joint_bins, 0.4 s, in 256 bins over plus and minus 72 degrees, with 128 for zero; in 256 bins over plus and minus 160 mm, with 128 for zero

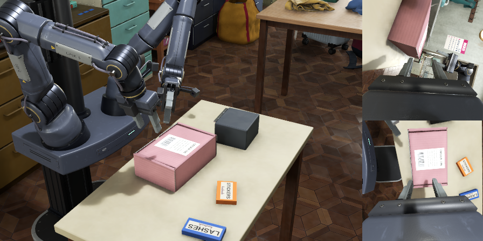R joints -2 16 8 93 -5 69 -82, 457 -155 949, 6 32 -95, 100 3 7, 50. L joints 31 31 31 144 123 47 -94, 383 23 885, 54 -83 -15, 22 -3 98, 50. Torso joints 376. Base. Camera 1189 -976 1594, -52 69 -50, 81 59 -2

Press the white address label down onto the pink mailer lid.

done
